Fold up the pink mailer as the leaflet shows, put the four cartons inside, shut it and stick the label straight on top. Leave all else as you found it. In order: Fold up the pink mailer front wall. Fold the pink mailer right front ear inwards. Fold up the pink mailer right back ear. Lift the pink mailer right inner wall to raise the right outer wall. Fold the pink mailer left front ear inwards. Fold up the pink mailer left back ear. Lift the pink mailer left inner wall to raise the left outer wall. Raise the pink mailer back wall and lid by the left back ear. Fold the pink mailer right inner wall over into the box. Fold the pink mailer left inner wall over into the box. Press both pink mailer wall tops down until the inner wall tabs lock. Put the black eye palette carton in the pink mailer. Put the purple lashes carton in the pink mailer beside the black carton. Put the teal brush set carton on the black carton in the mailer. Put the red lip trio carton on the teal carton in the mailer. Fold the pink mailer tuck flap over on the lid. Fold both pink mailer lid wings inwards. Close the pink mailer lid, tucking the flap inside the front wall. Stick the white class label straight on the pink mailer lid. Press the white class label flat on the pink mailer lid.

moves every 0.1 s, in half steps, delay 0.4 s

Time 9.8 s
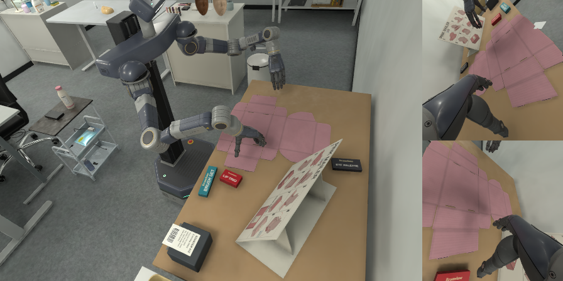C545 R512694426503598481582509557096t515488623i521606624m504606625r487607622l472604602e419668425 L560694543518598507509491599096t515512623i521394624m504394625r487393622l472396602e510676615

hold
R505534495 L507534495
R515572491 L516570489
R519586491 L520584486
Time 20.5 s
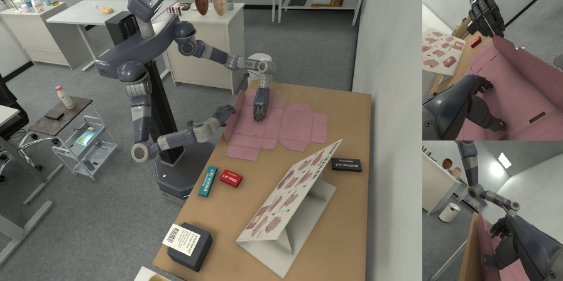C545 R490706488537577552537437568052t515513624i521580625m504580625r488581622l473583609e392704444 L534721512501600499536500593087t515502625i520403626m504397624r488402622l473403606e507690597

R538502487500498502500 Lt500493501i500503501m500505501
R539498493493496505500 Lt500494501i500502501
R543496500489494508500 Lt500495500
R546496508485490509500e550460460 Lt500495501
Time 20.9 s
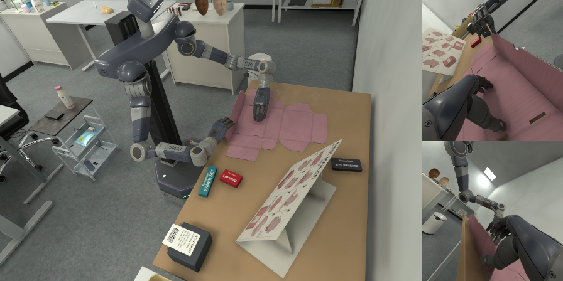C545 R490710473546563563532423555052t515513624i521580625m504580625r488581622l473583609e390708449 L534721512501600499536500593087t515503625i520404625m504397624r488402622l473403606e507690597

R551496521479486510500t498501500e560452461
R553496533475484511500e572448469 Lt500496501
R547498548477484510500t498501500e570456481 Lt500495501
R539502560479486508500t498501500e559466491 Lt500493501i500503500m500505501
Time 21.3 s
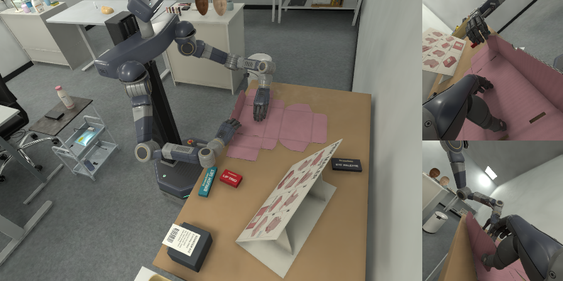C545 R498710471541567562533426558052t516513624i521580625m504580625r488581622l473583609e399703443 L534721512501600499536500593087t515503625i520404626m504397624r488402622l473403606e507690597

R524508565485490505500e539484501
R508514568492496503500e518502509
R493516562e498516511
R481516554500500500500 Lt500494501i500502501
